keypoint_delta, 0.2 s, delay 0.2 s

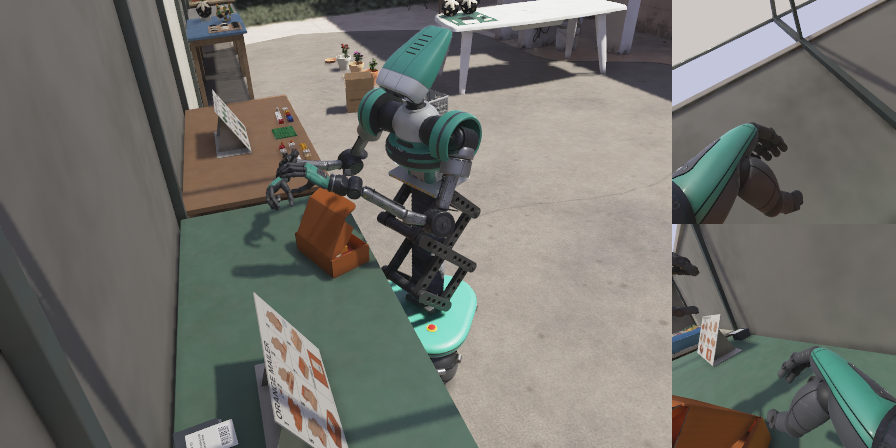R -280 957 1711, 35 58 -74, -80 -22 -55, 46, tips 15 17 124, 24 77 125, 6 77 125, -10 40 66, -22 39 60. L -223 777 1545, -93 37 6, 37 93 -3, 58, tips 15 -10 124, 21 -83 125, 4 -83 125, -12 -84 121, -27 -86 110. Base. Camera 1122, -4 53 85, 100 8 0

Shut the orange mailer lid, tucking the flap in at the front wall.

R434563423567464553577499523t500500500i500500500m500501500r500500500l500500500 L547511525487485510498472505t499500500i500499500r500501500l500500500 B500500500
